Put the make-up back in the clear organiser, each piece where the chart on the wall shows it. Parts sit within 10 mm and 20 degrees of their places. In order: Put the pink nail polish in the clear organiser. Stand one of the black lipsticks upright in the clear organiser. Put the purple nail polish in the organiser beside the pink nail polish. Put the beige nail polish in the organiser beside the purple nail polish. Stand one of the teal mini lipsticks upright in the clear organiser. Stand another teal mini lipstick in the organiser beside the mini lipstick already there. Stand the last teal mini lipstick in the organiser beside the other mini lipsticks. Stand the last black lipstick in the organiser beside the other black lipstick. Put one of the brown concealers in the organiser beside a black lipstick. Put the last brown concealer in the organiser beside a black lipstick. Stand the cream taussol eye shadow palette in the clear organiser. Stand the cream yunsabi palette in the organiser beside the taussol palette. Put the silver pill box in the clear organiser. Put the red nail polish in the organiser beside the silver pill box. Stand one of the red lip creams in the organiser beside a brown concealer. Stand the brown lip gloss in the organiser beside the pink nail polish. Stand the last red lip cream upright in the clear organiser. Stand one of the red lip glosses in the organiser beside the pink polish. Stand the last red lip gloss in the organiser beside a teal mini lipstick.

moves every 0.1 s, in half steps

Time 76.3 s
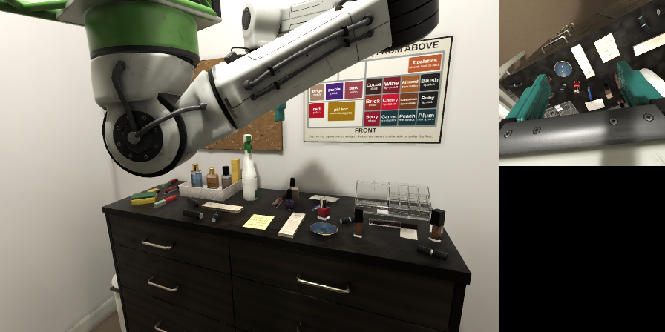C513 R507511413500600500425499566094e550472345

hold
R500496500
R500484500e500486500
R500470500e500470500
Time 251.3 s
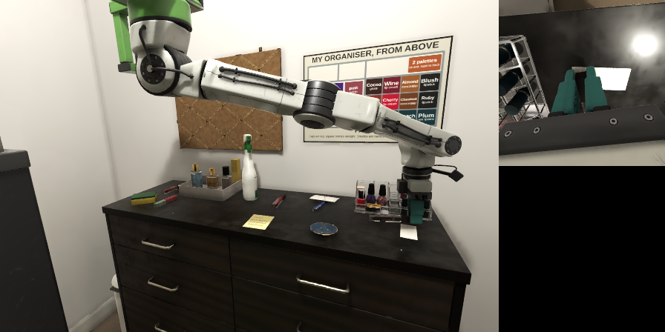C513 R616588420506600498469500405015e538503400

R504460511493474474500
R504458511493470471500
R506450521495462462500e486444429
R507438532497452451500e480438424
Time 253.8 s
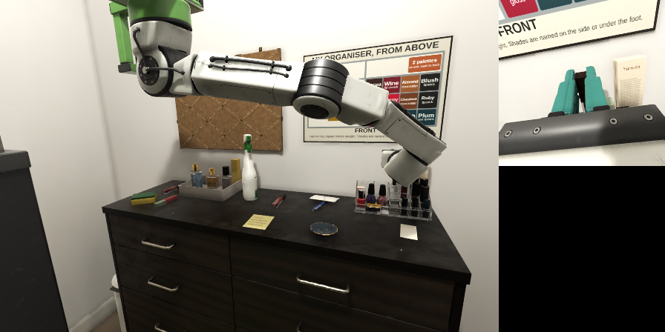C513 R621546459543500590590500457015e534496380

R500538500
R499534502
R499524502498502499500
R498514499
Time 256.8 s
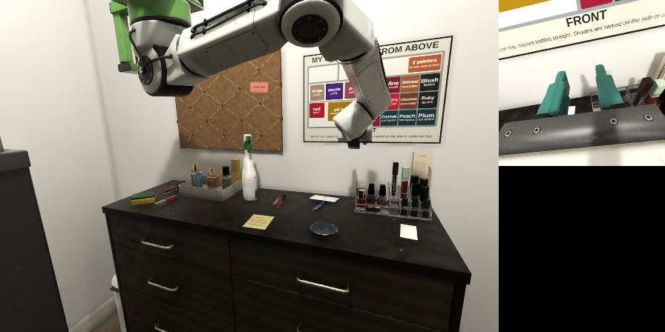C513 R591533465543533584589500455039e526464362

B492487500
B488480500
B485474500
B482469500
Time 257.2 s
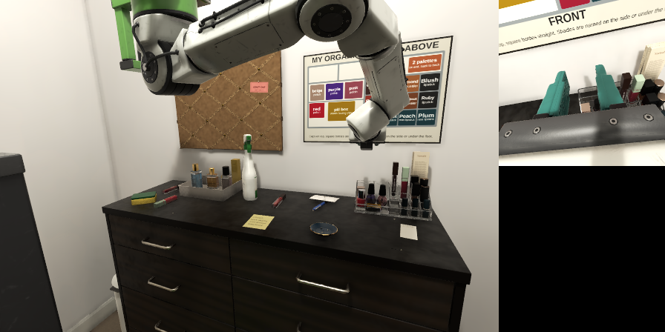C513 R596533457543533584589500454039e531464354

B480466500
B479465500
B479465500
B480466500
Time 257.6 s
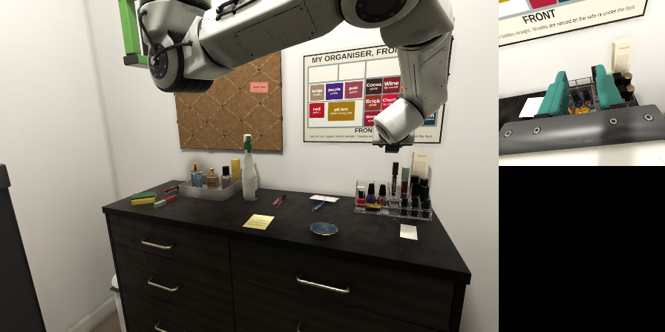C513 R606533441543533584589500455039e541464339

B482469500
B485474500
B488480500
B492487500
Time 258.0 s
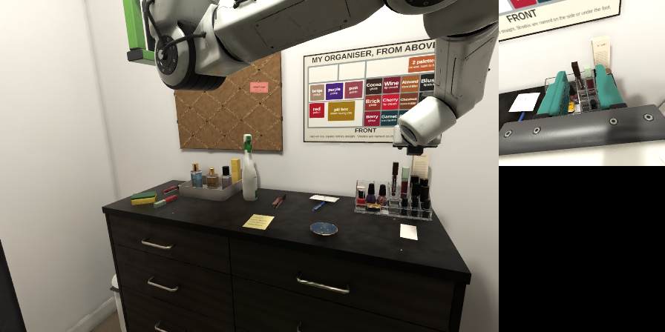C513 R614533429543533584589500455039e549464327

B496494500
hold
hold
hold
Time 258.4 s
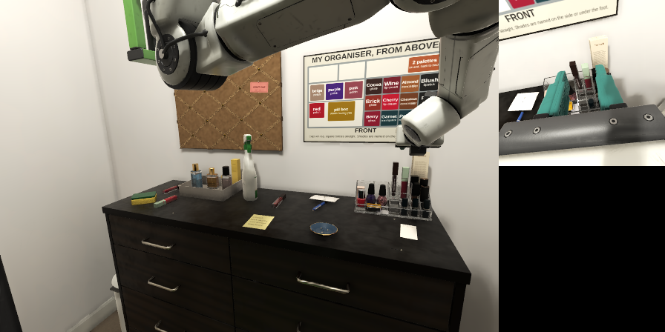C513 R615533428543533584589500455039e550464326

R466500506491500505500
R429502514482502509500
R400504521476502514500
R386506525472502515500
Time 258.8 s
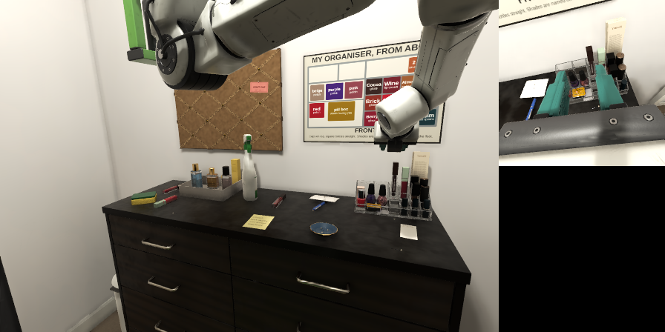C513 R599534432541547578588500453039e547461323

R379508527469502516500e490512484
R376512527470502517500e503514500
R377514526472502515500e516508518
R377514526472502515500e527504533
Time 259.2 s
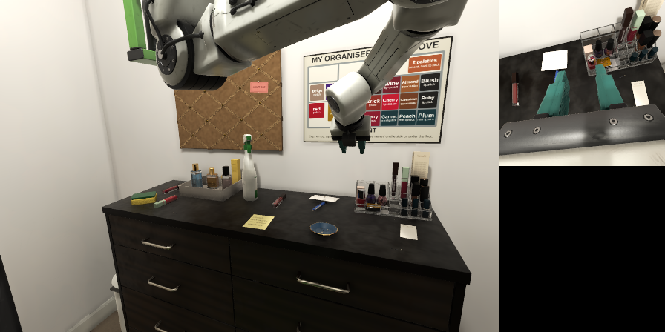C513 R572536437536567565588500452039e547464322

R379514527472502515500e541498554
R379516527473502517500e548496576
R379518527474502515500e553498596
R379520527474502515500e555504613
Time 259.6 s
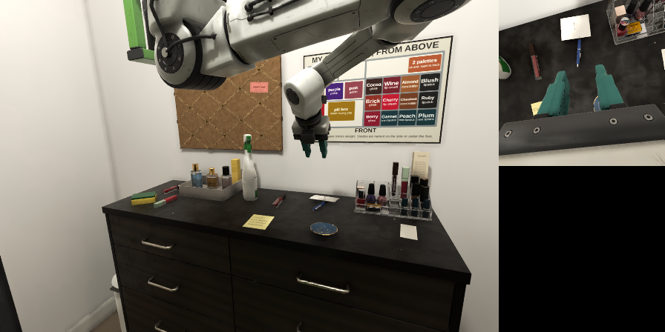C513 R546540443528582550587500451039e557464337

R379518530476500514500e552508632
R380518528476500514500e544516648
R379518530477502512500e534522666
R378518528477502512500e518526676
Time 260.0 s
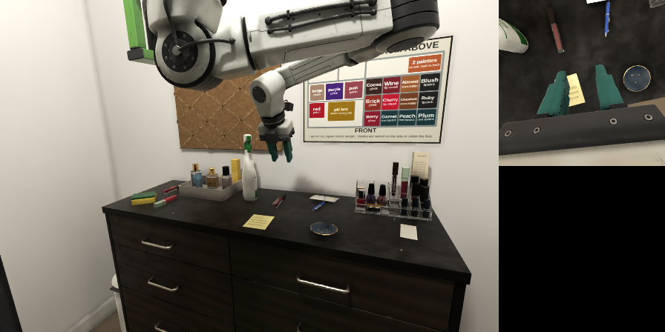C513 R521544449520592535587500450039e566468368

R379518530479502513500e502530670
R381520531480502512500
R379520533480500512500
R378520531483500512500
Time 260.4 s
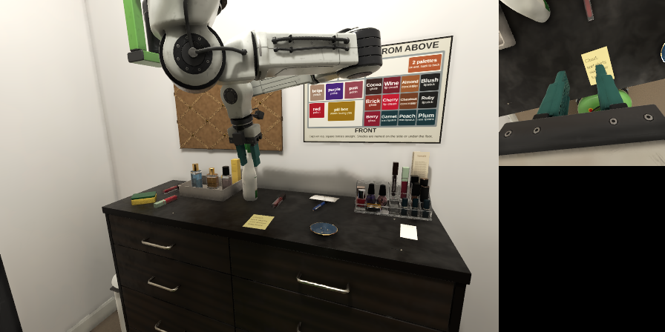C513 R495548455512597520586500449039e563475405

R381522531483502512500
R381522534484502510500
R381522534485500508500
R381522534487500510500
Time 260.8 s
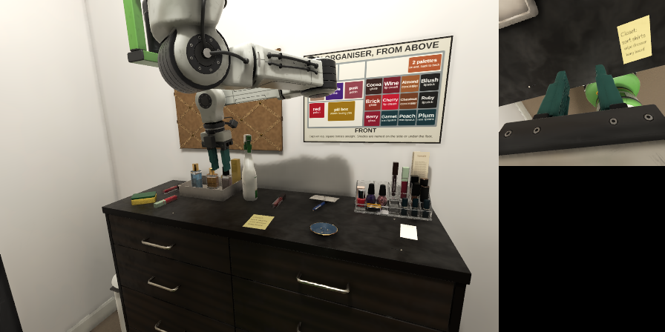C513 R473552461507599510586499448039e548484434

R383524535490500509500
R383524535491500508500
R383524538492500506500
R384526539493500505500
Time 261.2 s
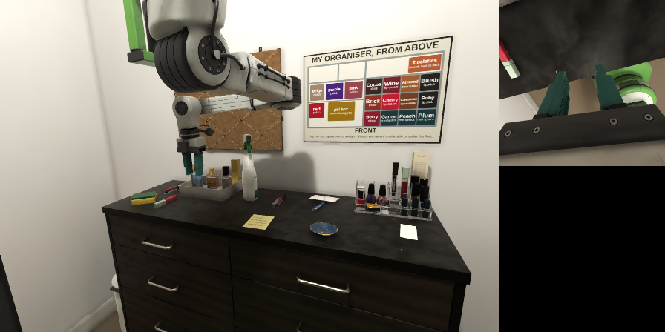C513 R444558470501600501586500448039e528492452

R387528539
R386528540
R389530543
R390534544
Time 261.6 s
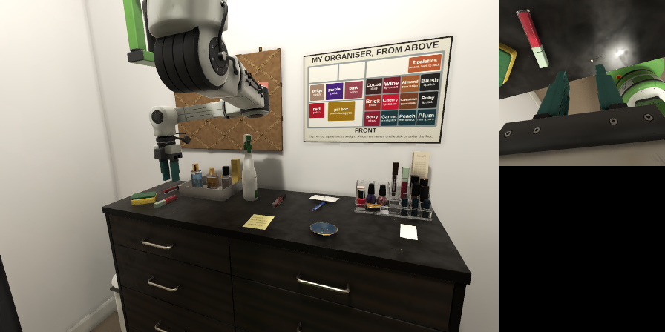C513 R420565478501600499586499448039e504497464

R400536545
R414538541
R438536534
R460530526502500501500
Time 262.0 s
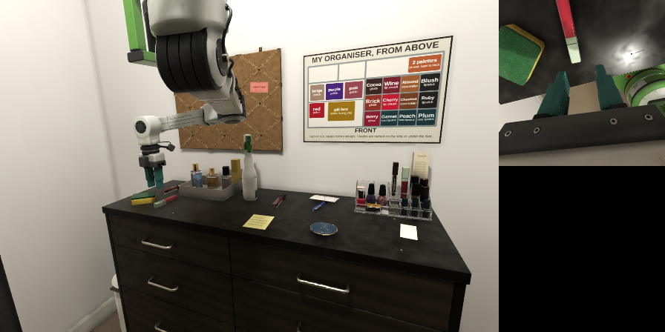C513 R404573485501600500586499448039e484501467

R482516516
R496504505
hold
hold
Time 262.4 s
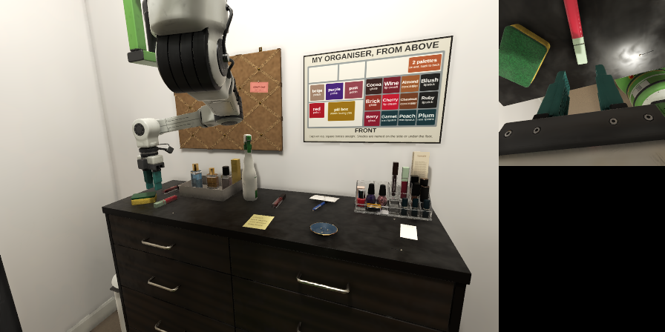C513 R402575486500600500586500448039e481502467

hold
hold
R500526500
R500552500499502502500
R500570500
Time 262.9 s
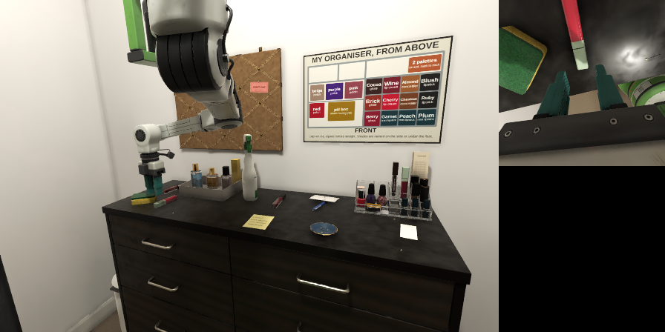C513 R402580487500600500585500448039e481505467

R500570500502500501493
R498560499
R500542500500500500493
R500520500
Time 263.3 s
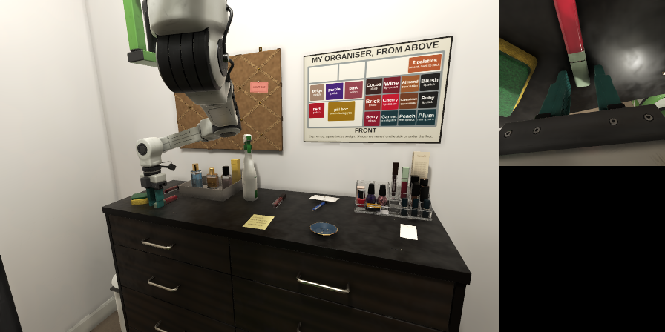C513 R403593487500600499585500448032e479511465

R500506500500500500493
R500500500500500500493
R500500500500500500493
R500498500500500500493
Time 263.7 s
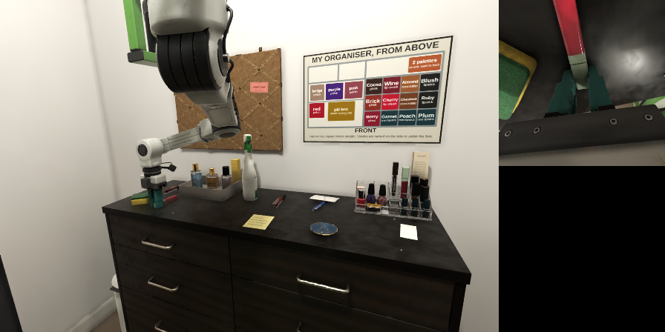C513 R402594487500600499585500448019e479512465

R500498497500500500493
R501498498500500500493
hold
R500500500500500500493
hold
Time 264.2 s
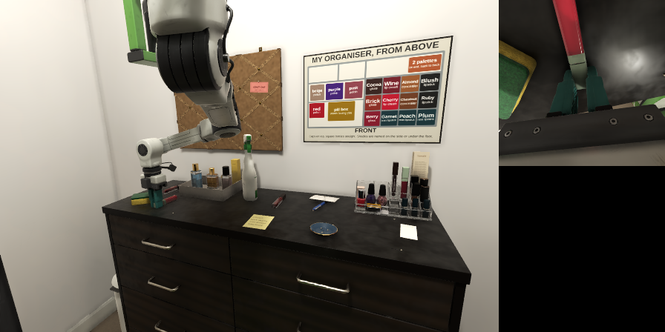C513 R403594487500600499585500448018e479512465

R498494499
R503472497
R508448496
R522422489499502502500
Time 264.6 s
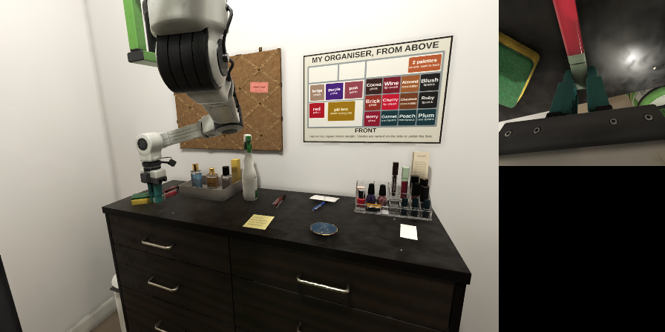C513 R403588486500600500585500448018e481509465

R535406483497506500500
R551400480496512502500e569460498
R563402477493516505500
R576406474489520507500
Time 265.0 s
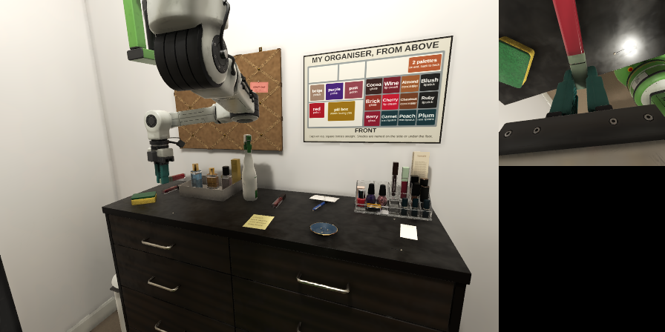C513 R415565482496600496580501440018e495500465

R583414472488524508500
R590422473487530510500
R594430474487532510500
R599438475487536513500
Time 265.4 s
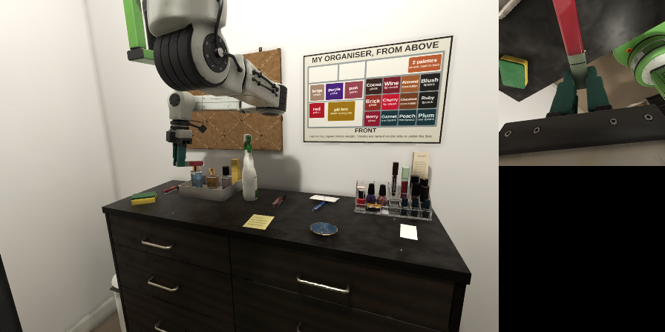C513 R432551477489599490567501426018e517496458

R603444473487538515500
R607450474487540518500e612518406
R606456476489542519500
R607462477491544521500
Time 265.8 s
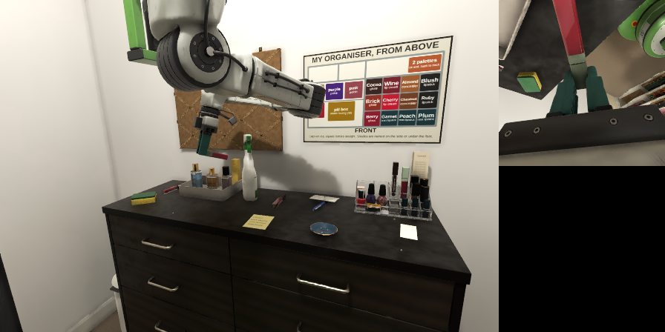C513 R454540472472595488542501409018e541498439

R609466479491544521500
R610472480492546522500
R612476481495546525500
R612480481498546524500e540546354
